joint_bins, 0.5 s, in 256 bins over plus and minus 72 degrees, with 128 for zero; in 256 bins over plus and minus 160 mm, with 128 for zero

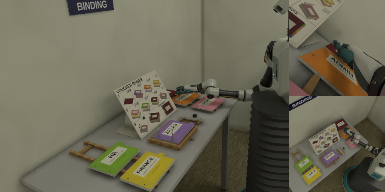R joints 7 24 97 -5 -31 31, 569 -397 29, 55 -12 -83, 81 -19 56, 0, tips 64 96 80, 23 80 105, 5 84 111, -14 78 106, -31 69 91. Torso joints 282. Base. Camera 429 1239 696, 23 -91 -36, -97 -21 -9

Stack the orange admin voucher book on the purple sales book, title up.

144 127 109 136 132 117 0 128 128 128 128 128 128 128 128 128 128 128 128 128 128 128 128 128 128 128
